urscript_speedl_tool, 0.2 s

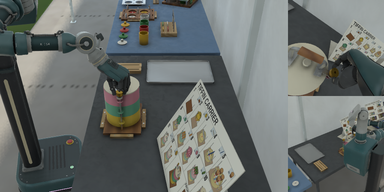R -98 666 977, 0 100 0, 98 0 -18, 10, tips 7 29 125, 21 62 126, 6 45 69, -10 42 61, -21 41 56. Base. Camera 867, -1 58 82, 100 1 0

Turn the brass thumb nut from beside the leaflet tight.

speedl(in_tool([0.000, 0.002, 0.001, 0.00, 0.00, 0.00]), a=5)
rq_move(255)
set_thumb([0.008, 0.003, -0.005])
set_index([-0.011, 0.002, 0.000])
set_middle([0.000, 0.000, 0.000])
set_ring([0.000, 0.000, 0.000])
set_little([0.000, 0.000, 0.000])
set_base([0.000, 0.000, 0.00])
